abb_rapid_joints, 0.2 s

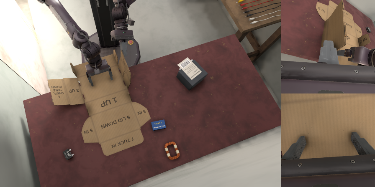R joints 13 8 -37 71 -8 -56 33, 519 -50 837, 37 8 -93, 21 -98 0, 99. L joints 5 30 -77 98 63 -30 56, 429 90 944, 90 -1 -44, 21 -87 45, 0. Torso joints 916. Base. Camera 1031 51 1975, -34 8 -94, 15 99 3
T_ROB_R: MoveAbsJ [12.9,7.7,-36.7,70.8,-8.0,-56.1,33.0], vmax, fine, tool0;
T_ROB_R: g_MoveTo 99.4;
T_ROB_L: MoveAbsJ [4.7,30.4,-76.9,98.2,63.1,-30.0,56.1], vmax, fine, tool0;
T_ROB_L: g_MoveTo 0.0;
Set_torso [915.5];
Set_base [0.0,0.0,0.0];

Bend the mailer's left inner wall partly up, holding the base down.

T_ROB_R: MoveAbsJ [13.4,7.3,-37.1,68.4,-7.7,-54.5,32.8], vmax, fine, tool0;
T_ROB_R: g_MoveTo 99.6;
T_ROB_L: MoveAbsJ [3.1,26.7,-77.9,100.3,70.0,-30.7,49.1], vmax, fine, tool0;
T_ROB_L: g_MoveTo 0.1;
Set_base [0.0,-0.1,0.0];
